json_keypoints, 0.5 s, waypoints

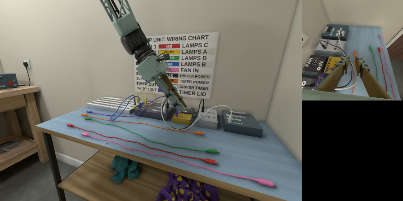R 763 -549 961, 6 -62 -78, -100 1 -9, 23. Camera 185 -648 1155, 89 36 -29, 38 -92 0
{"arm": {"points": [755.5, -475.0, 1055.0, 784.7, -549.6, 963.1, 741.5, -549.2, 959.2]}}

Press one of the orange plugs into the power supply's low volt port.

{"arm": {"points": [752.8, -464.9, 977.5, 777.0, -551.0, 894.5, 733.7, -552.5, 894.7]}}
